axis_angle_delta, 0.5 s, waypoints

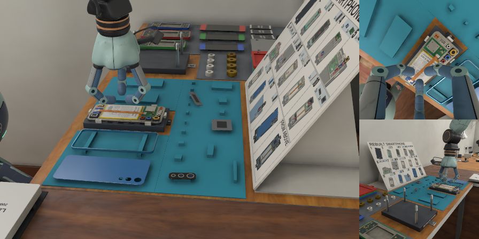R 352 -41 44, -1 13 -99, 15 -98 -13, 23, tips 0 -18 132, 17 10 133, -17 11 133. Base. Camera 559 -768 399, -11 87 -47, 99 12 0

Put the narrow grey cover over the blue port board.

position: 1.2 0.8 0.2; rotation: -0.15 -0.10 -0.98 1.3; gripper: 2.9; thumb: 0.0 -0.4 0.0; index: 0.3 0.1 -0.1; middle: -0.4 0.1 0.0
base: 0.0 0.0 0.0
